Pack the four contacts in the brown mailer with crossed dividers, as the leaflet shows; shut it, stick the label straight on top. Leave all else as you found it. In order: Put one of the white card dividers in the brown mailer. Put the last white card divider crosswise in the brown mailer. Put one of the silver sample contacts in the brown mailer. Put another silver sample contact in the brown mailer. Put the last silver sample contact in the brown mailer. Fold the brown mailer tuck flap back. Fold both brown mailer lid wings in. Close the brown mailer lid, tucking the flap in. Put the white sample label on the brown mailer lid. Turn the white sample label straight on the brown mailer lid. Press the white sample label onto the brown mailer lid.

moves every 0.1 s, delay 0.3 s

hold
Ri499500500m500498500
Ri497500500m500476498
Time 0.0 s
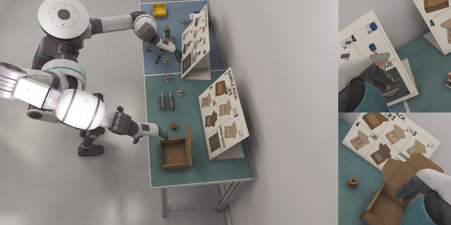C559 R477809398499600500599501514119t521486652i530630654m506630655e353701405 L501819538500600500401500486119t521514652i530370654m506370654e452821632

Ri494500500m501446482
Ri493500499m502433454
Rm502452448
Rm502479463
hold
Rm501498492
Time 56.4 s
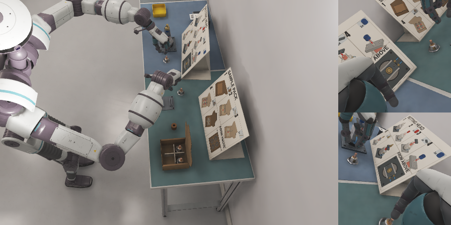C559 R507825493506599508557490582007t521538653i524578655m509554593e433803373 L492830570510599496410511542007t522462653i524422655m509446593e356778618

hold
hold
R510505503 L505502505
R521510507 L510505510
R532516512 L514508514
R537518513500501500500 L516509516
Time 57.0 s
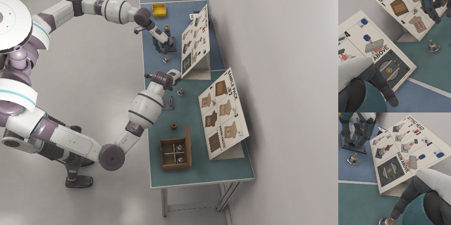C559 R508825493506599509557489582007t521538653i524578655m509554593e433803373 L492830570510599496410510542007t522462653i524422655m509446593e356778618

R531515511 L514508514
R522510507 L509505510
R511505503 L504501505
hold
hold
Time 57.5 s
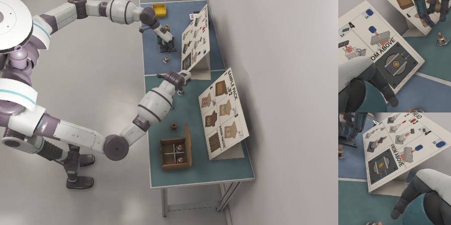C559 R524833498505600508557491581007t521538653i524578655m509554593e436801385 L499834577509599495410510542007t522462653i524422655m509446593e361781615

hold
R496508503 L499507494
R492515506 L498514489
R491518507 L498517488
R493515506 L498515490
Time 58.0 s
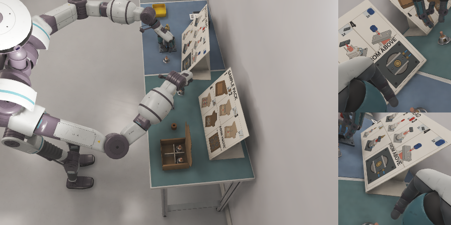C559 R525834499506599508557490581007t521538653i524578655m509554593e437801387 L500834577510599496410510542007t522462653i524422655m509446593e362781615

R495513504 L498513493
R497511503t500502500i500496500 L499511496t500499500i500502500
R499507502t500505500i500493500 L500507498t500496500i501506500
R500504501t500505500i501493500 L500504499
Rt500505500i501493500 Lt500496500i501506500
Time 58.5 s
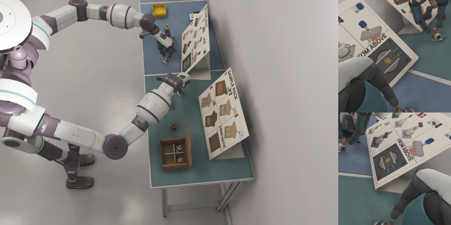C559 R521842502506599508557490581007t521538653i524578655m509554593e434806388 L499842572509599496410510542007t522462653i524422655m509446593e361785614

Rt500505500i501493500 Lt500496500i501506500
Rt500502499i500496498 Li500506500
Rt500505498i501493497m500500498 Lt499500500i500502499
Rt501509497i502491496m500499496 L500501500t500497499i501505498m500500499
Lt501493498i502508497m500500496
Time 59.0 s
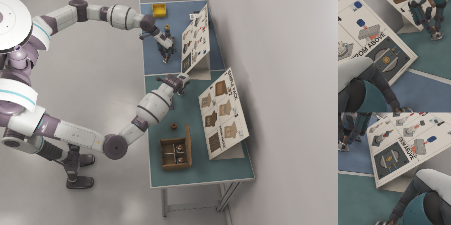C559 R521844502506599508557490581000t521543654i524570656m509554593e434806388 L499843572510599496410510542000t522457653i525429656m509446593e361785613

Rt501510497i501491497m500500496 Lt501490497i501510497
R500497500i501491497m500500496 L500498500i501509497m500500496
R500488500m500500496 L500488500i501510497m500500496
R499477500m500500496e506489496 L500477499m500500496
R498470497 L499469497m500500496
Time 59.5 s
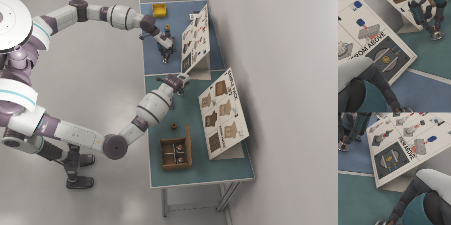C559 R521844502506599508557490581000t521544653i525569655m509553588e434807388 L499843572509599496410510542000t521456653i525431655m509446589e361785613

R496469492m500500496 L498469492500501500500
R493472480500501500500 L498474478m500500496e505492501
R489479466500502500500 L496483463500502500500e507496499
R485487455500502501500m500501498 L495489452500502500500m500500497e510502496
R483489449500502501500 L494493446500502501500t502490497m500499497e512506493
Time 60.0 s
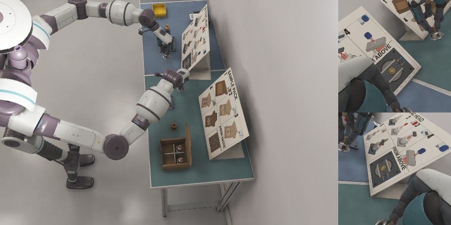C559 R520831500506599508558489581000t521544653i524569655m509554582e436802386 L498831569510599496410511543000t521456653i524431655m509446583e361782615

R483489447500502501500 L494495445500502501500e514508491
R482490447500502501500t502509497m500501499 L494495445499503500500e516510490
R482491448500502501500 L493497445e517511489
R482491448500502501500 L493496444500502500500
R483490447500503501500 L494495445500503500500
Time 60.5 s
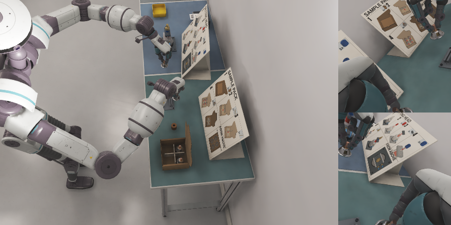C559 R512823475507599508561489578000t521544653i524569655m509555579e430802364 L495826543509599495412510546000t521456653i524431655m509445579e367783612

R484493446 L493496445
R487494445500502501500 L493496445500502500500
R490496445500503501500e473488457 L494495445500503500500
R494499444e473486459 L494496445
R497501444500502501500e472486462 L494495445500502500500
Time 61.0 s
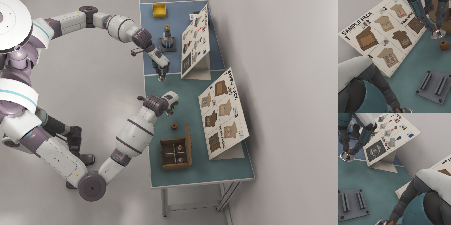C559 R502819447507599508564489576000t521544653i524569655m509555579e418800339 L491824513509599494414511549000t521456653i524431655m509444578e377790604

R498503444500502501500 L493496444500503500500
R499503444500503500500 L494496445e529508471
R500503444500503500500 L494496445500502500500
R500503445500502501500 L493495445500502500500
R499503447500502501500 L493496445500503500500
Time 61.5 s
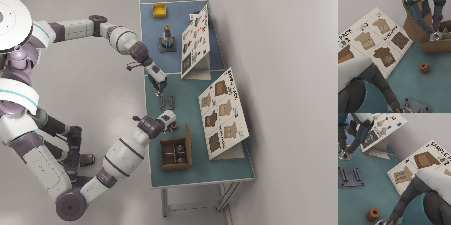C559 R499819421507599508567489573000t521544653i524569655m509555579e402794318 L488822486509599494416511553000t521456653i524431655m509444578e391797591

R500503450500502500500 L494495446
R500502461499502500500 L494495447500502500500e527505463
R500501473 L494496451500502500500e524503465
R500501487500501501500 L496497462500502500500e517502472
L497497475e511501480
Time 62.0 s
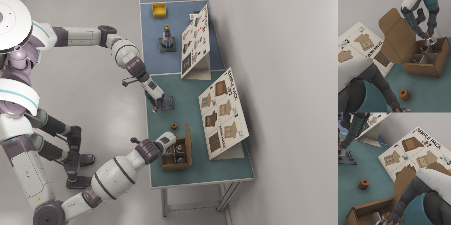C559 R499820392508599508570489570000t521544653i524569655m509555579e387786303 L484820457509599494418511556000t521456653i524431655m509444578e406801572

L498499488
L499500497
hold
R499499500
R500501500500500499500
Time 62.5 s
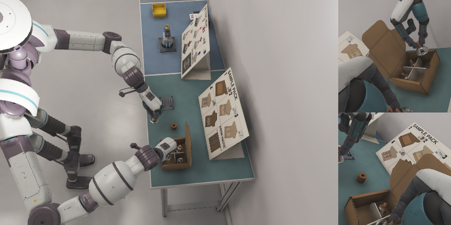C559 R499821385507599508572490569000t521544653i524569655m509555579e383784301 L482819439508599494419510558000t521456653i524431655m509444578e414802559

R505508502
R510516504500499499500
R509523505
R505526503
R502526501
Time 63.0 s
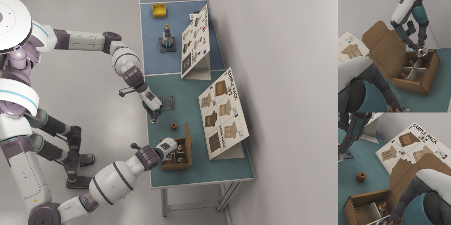C559 R499822385508599507572489569000t521544653i524569655m509555579e384785301 L482819439508599494419510558000t521456653i524431655m509444578e414802559

R500523500
R500519500
R500517500e499502500
R500515500
R500512500t502507498i501493498
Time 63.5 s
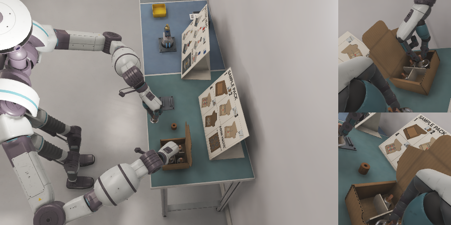C559 R502835386508599508571489570000t521544653i524569655m509555579e385791304 L482819439508599494419510558000t521456653i524431655m509444578e414803559

R499508500t501502499i501498499
Rt500499500i500501500
R500500500
Rt500499500
Ri500501500
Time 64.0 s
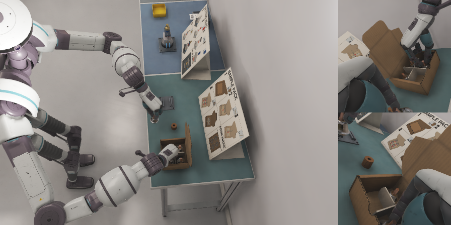C559 R502843386508599508571489570000t521543653i525569655m509555579e384792305 L482819439508599494419510558000t521456653i524431655m509444578e414803559

R500498500t500497500i499503500 L501500498t503491498
R500490500 L504500490
R500481499 L508500480
R500474499i499503500m500499506 L513501468
R499472499t501501500i500503500m500499505 L517502459
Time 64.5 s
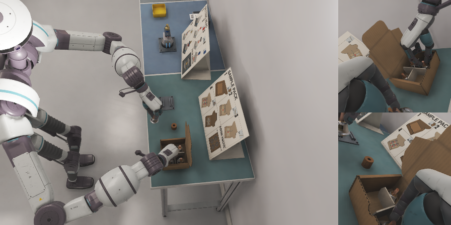C559 R502842386508599507571489570003t521540653i524572655m509555579e384792305 L482819439508599494419510558000t522457653i524431655m509444578e414803559

R498469495502502502500m500499510 L520502454e520496457
R497468490505505503500t500501500i500501500 L520502453e519494457
R497475483509508505500m499501505 L519501455500499499500e516495458
R497487480511510507500m500500503 L517501459e513496460
R501494481510509506500m500500503 L513500468e509496470
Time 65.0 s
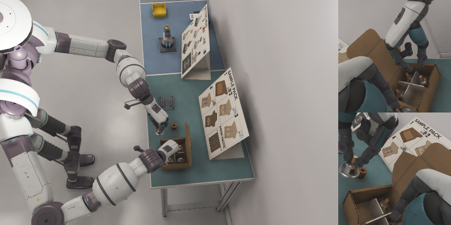C559 R502827385507599509573489568004t522540653i524576655m509554587e385788303 L491820419507600494419510558000t522457653i524432655m509444578e422802542

R504497487508506504500 L509501478
R503499494504503502500 L505500490
L502499498
hold
hold
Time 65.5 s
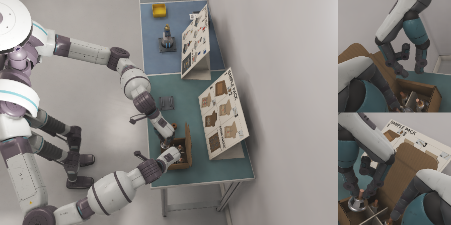C559 R501822377501597525582485555004t521540653i524576655m509554592e380783299 L497821402508600494419510558000t522457653i524431655m509444578e428800523

hold
Lt501490497i501509497
R499499497502502501500t500499501i500502500 L503504501500500499500
R496497492504504502500 L508511504500499498500
R497496487507507504500t500499500i500501500 L510518505501499498500
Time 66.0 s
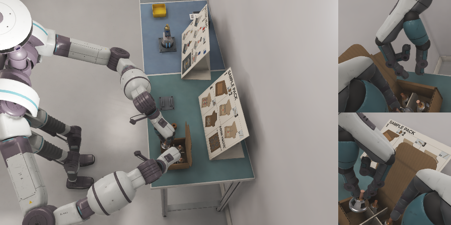C559 R501822377501597525583485555004t521540653i524576655m509554592e379783299 L497821402508599494419510558000t522457653i524432655m509444578e428800523

R503495483510509506500 L506524503
R510495481512511507500 L502526501
R516495481513511507500 L501525500
R520495483513511507500 L501520500
R522496484513512508500 L500518500e496506501
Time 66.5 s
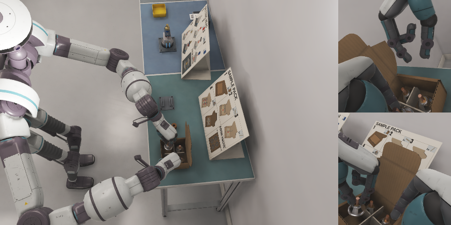C559 R501820371498593536589486543006t521539653i524577655m509554592e376782297 L501829403511599495419511557000t522456653i524431655m509444578e427803523

R523496485513512508500 L500515501e497504502
R524495486512512507500 L500513500e496505501
R524496487512512507500 L499511500t501495499i501504499e497505500
R524498489512512507500 L499506500t501500500i500501500
R525499492512511507500 L500502500t500501500i500499500
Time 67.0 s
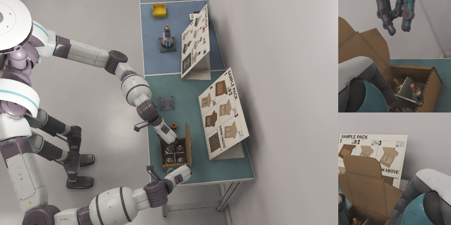C559 R512817363496581559598491520006t521539653i524577655m509554592e379785299 L501840404511599495419512557000t522456653i524431655m509444578e424807523

R525499496511511506500
R521501499509510505500e511504508 Lt500501500i500499500
R515501500507507504500e507502505 Li500499500
R509500500504505502500 L500494500t500504499i499495499m500500501
L500485500i499494499m500500502
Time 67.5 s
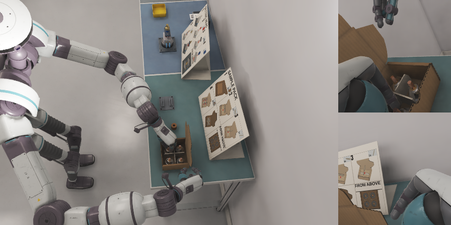C559 R524815359499567574600501500006t521539653i524577655m509554592e386790305 L501842403511599495419512557001t522458654i524430656m509444578e423808523

L500476500t500502500m500501509
R500500500500500500500 L499473500i500498500m500501506
L500469500499498501500t500498500m500501509e508486500
L501462500498495501500t500498500m500500507e508484499
L502460501495492502500t499500500i500499500e507488497
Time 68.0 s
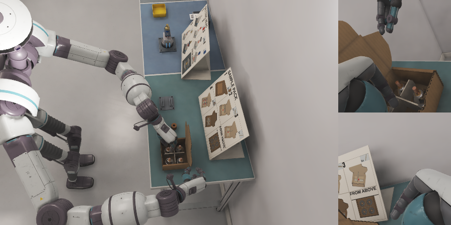C559 R529815359503561579600505493006t521539653i524577655m509554592e388790306 L501835403511599495419512557007t521462653i524424655m509445584e425806523

L502464501493488503500t500501500e504494495
L502469501492484503500m500500501e502499493
L503470501491483503500
L503473501491484504500
L504473500492484504500
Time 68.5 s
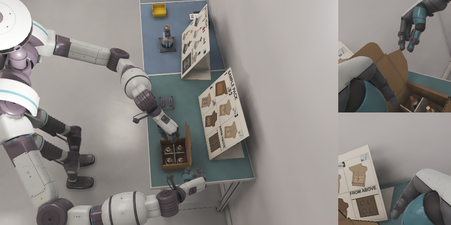C559 R529815360503561579600505493006t521539653i524577655m509554592e388791306 L502816403509599488411513543006t521461653i524423655m509446592e428801522

L505472500492484503500
L506473500492484503500
L507474499492483503500
L509474499492483503500e505493485
L510476499492484503500e505492485
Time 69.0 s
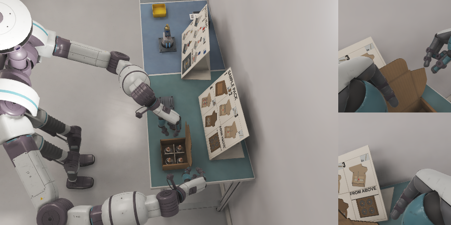C559 R529815359503561579600505493006t521539653i524577655m509554592e388790306 L504800403508596473401511512006t521461653i524423655m509446592e429801517

L510477499492485503500e504493484
L508480499493487502500e504492487
L506485499495490502500e505489494
L504491500497494501500e505490499
hold
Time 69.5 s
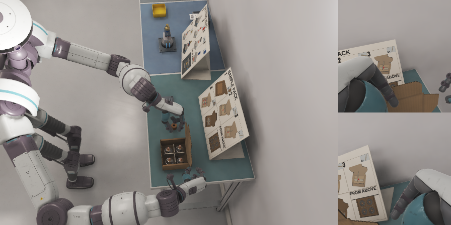C559 R529815360503561579600505493006t521539653i524577655m509554592e388790306 L509787402511591461402504482006t521461653i524423655m509446592e430798508

hold
R500499500
hold
hold
L512500501501500498500
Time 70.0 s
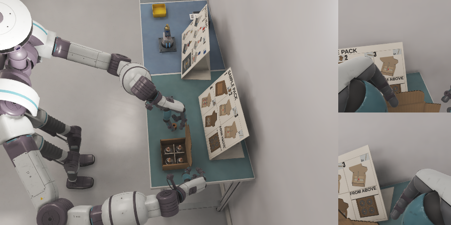C559 R529815360503561579600505493006t521539653i524577655m509554592e388790306 L510784402513590458403502474006t521461653i524423655m509446592e432795507

L524501502501500496500
L531502502500500494500
L530505502500500494500
L520511502500500493500
L509516501500500493500e495509508
L502518500500500493500
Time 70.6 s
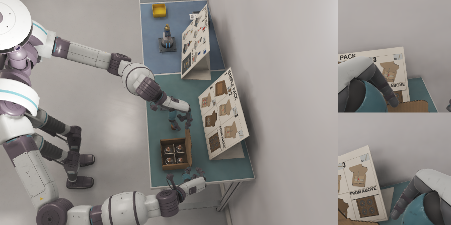C559 R529815359503561579600505493006t521539653i524577655m509554592e388790306 L518784403517590459404507475007t521462653i524423655m509446592e433793507

L500515500500500494500t500498500i500501500
L500512500t500495500i500504500
L500506499500500498500
L499501499501500494500t500496500i500504500
L497502500501500489500t500496500i501504500
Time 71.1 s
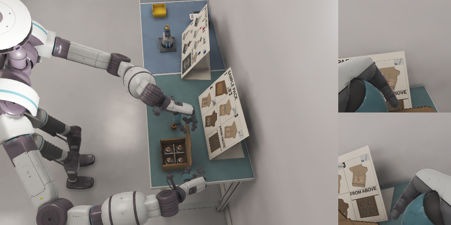C559 R529815360503561579600505493006t521539653i524577655m509554592e388790306 L524791403527588460405518475006t521461653i524423655m509446592e431797509

L497501500501500486500t500496500i501504500
L497502500501500486500t500496500i501504500e494511512
L496501500501500486500t500496500i500504500
L495502500501500486500t500498500i500502500
L493503499501500485500t500496498i500505498
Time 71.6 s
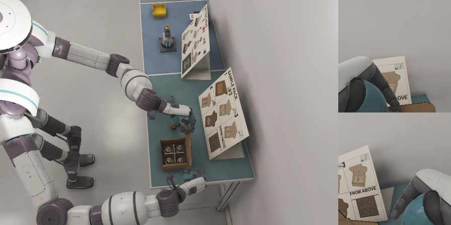C559 R529815359503561579600505493006t521539653i524577655m509554592e388790306 L524793403539583461408532475000t522454653i525429655m509446592e428802512

L490505499501500484500t501491496i502510496m500500496
L487507499502500482500t501486495i502514495e488517510
L487508499502499481500t501487496m500500496e487517510
L487511499501499481500m500500496e485519508
L488515499501500481500m500500496e484520507
